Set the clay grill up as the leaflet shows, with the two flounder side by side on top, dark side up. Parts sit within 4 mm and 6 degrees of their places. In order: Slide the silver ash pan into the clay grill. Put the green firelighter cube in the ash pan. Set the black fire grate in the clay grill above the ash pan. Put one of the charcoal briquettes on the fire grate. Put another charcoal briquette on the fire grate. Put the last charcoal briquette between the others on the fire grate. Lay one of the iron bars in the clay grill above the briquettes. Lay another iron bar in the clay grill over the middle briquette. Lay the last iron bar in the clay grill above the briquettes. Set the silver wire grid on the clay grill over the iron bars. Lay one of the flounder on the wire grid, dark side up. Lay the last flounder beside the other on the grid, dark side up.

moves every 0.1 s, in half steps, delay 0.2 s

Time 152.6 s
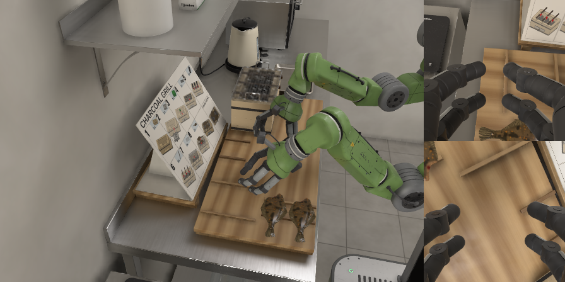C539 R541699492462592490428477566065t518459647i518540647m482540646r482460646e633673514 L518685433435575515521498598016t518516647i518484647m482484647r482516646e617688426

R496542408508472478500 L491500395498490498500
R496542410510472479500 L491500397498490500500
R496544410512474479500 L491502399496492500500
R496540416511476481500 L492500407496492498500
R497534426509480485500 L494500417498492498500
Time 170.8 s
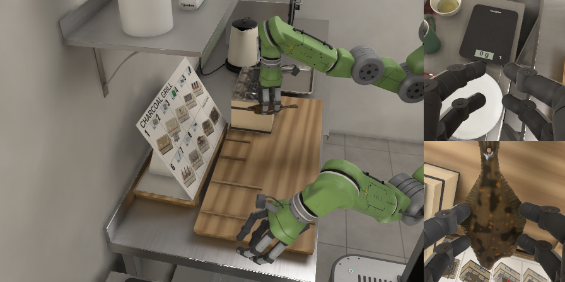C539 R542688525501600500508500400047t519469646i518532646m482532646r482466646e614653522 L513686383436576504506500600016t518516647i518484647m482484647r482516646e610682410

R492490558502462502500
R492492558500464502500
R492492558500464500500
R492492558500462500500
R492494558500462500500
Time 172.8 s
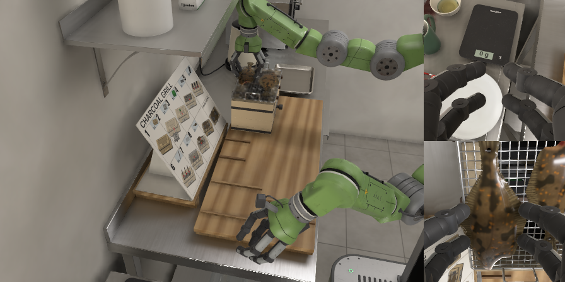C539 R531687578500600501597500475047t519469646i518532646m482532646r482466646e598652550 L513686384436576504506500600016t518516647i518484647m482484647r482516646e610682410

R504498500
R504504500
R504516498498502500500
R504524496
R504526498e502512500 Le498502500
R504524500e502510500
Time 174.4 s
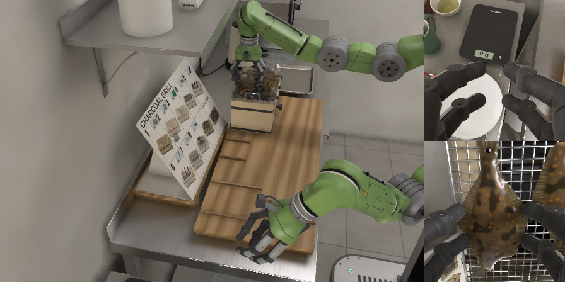C539 R531696577500600500596500474057t518463646i518536646m482537646r482464646e599657550 L513686384436576504506500600016t518516647i518484647m482484647r482516646e610682410

R504494500
Rm500503500
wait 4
R504496498
R506496498
hold
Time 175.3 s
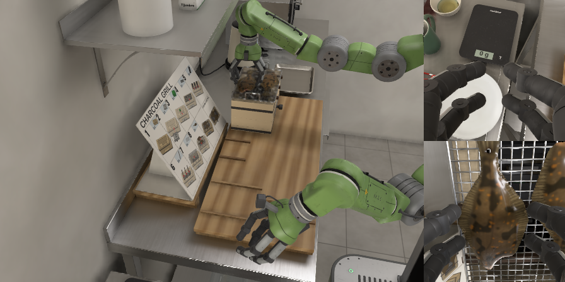C539 R531695577500600500596500474064t518460646i518540646m482540646r482460646e599657550 L513686384436576504506500600016t518516647i518484647m482484647r482516646e610682410

hold
hold
R504484500
R506468500500500502500
R516462497503498508500
R528468496509496517500
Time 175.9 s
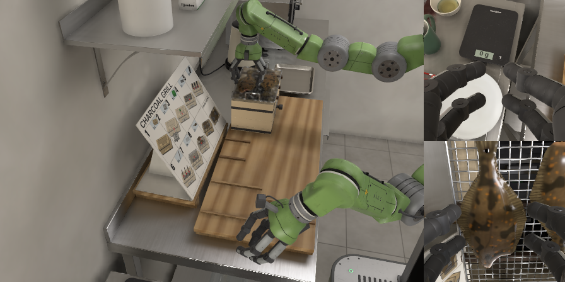C539 R531694577500600500597500474064t518460646i518540646m482540646r482460646e599656550 L513686384436576504506500600016t518516647i518484647m482484647r482516646e610682410

R540478495514494523500
R549488493518492527500
R551494494518490529500
R551498494518490529500
R552498496518490529500
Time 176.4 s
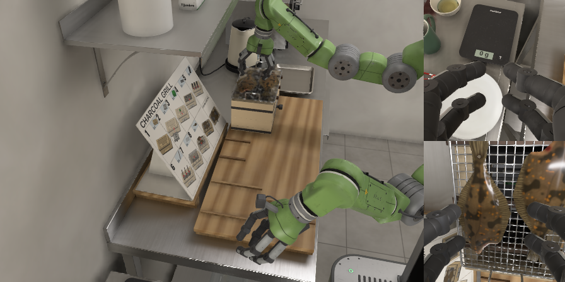C539 R537687577486599508596516478064t518460646i518540646m482540646r482460646e610666546 L513686384436576504506500600016t518516647i518484647m482484647r482516646e610682410

R557498494518488527500
R571496493518484525500
R587494492517480521500
R599494491515480513500
R605492489514482503500
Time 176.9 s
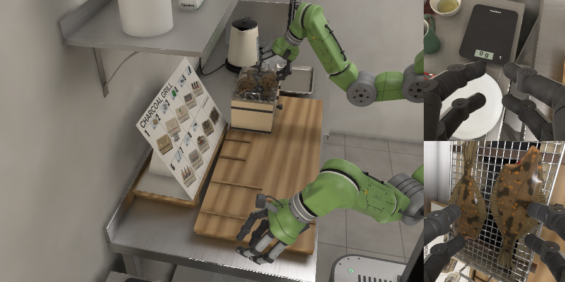C539 R550685575458588521589545493064t518460646i518540646m482540646r482460646e628688540 L513686384436576504506500600016t518516647i518484647m482484647r482516646e610682410

R599492491511486493500
R585494492507490486500
R563496494503492486500
R544498497503494488500
R524500500501498492500
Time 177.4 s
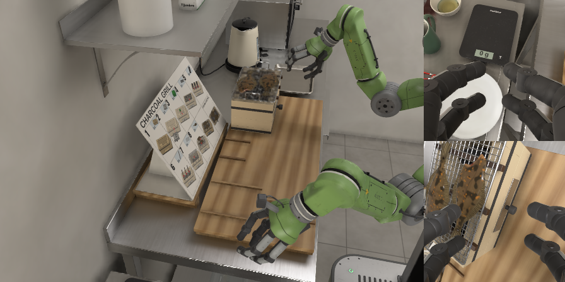C539 R578683572450583525586549514064t518460646i518540646m482540646r482460646e648693534 L513686384436576504506500600016t518516647i518484647m482484647r482516646e610682410

hold
hold
hold
hold
hold
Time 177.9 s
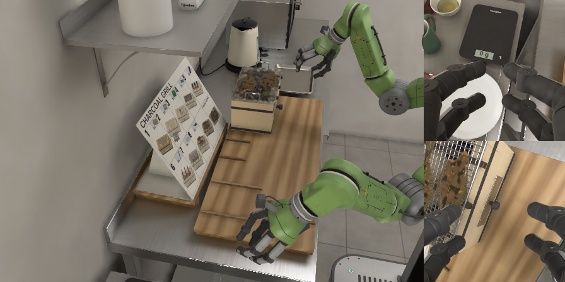C539 R583682572454585524589543516064t518460646i518540646m482540646r482460646e652690532 L513686384436576504506500600016t518516647i518484647m482484647r482516646e610682410

R502500502
Re525478482
hold
hold
hold
hold
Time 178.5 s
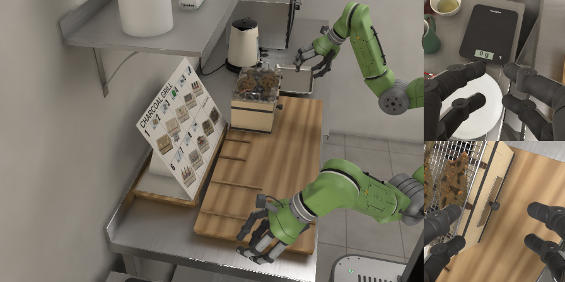C539 R583683572454585524589543516064t518460646i518540646m482540646r482460646e652690532 L513686384436576504506500600016t518516647i518484647m482484647r482516646e610682410

hold
hold
hold
hold
hold
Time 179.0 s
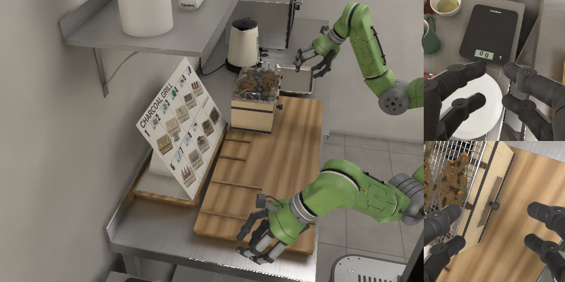C539 R583683572454585524589543516064t518460646i518540646m482540646r482460646e652690532 L513686384436576504506500600016t518516647i518484647m482484647r482516646e610682410

done
